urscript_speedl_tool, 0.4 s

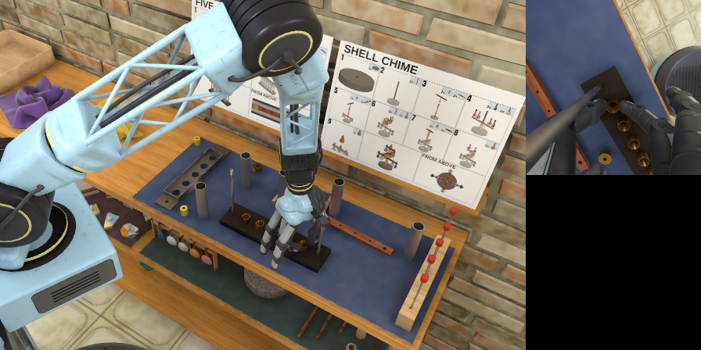R 117 1023 809, 10 99 -13, -89 3 -45, 18, tips 0 -22 175, 30 95 176, 0 19 177, -30 97 176. Camera 1078, 1 70 72, 100 -1 0

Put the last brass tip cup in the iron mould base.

speedl(in_tool([-0.001, -0.005, 0.002, 0.00, 0.00, 0.00]), a=5)
rq_move(250)
set_thumb([0.000, 0.000, 0.000])
set_index([0.000, 0.000, 0.000])
set_middle([0.000, 0.000, 0.000])
set_ring([0.000, 0.000, 0.000])
